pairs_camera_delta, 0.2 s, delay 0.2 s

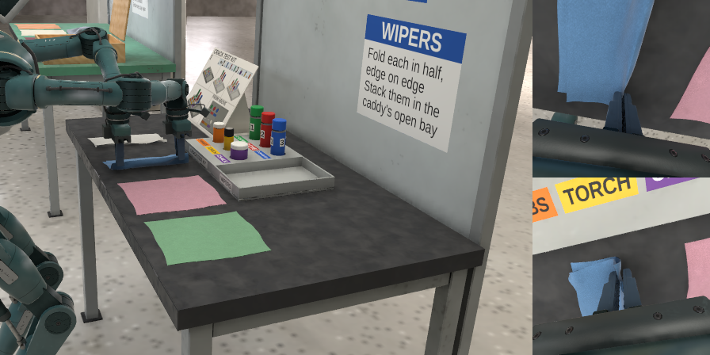R -265 -69 1896, 1 93 38, 43 34 -84, 8. L -434 -48 1818, -5 93 35, 42 34 -84, 2. Base. Camera 1500, 5 -94 -35

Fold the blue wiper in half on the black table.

R: position x=+8 y=+15 z=-11 rotation rx=-0.1 ry=+0.0 rz=+0.0 grip=-1 | L: position x=+7 y=+14 z=-12 rotation rx=+0.0 ry=+0.0 rz=-0.1 grip=-2 | base forward=+0 left=+0 turn_left=+0.0
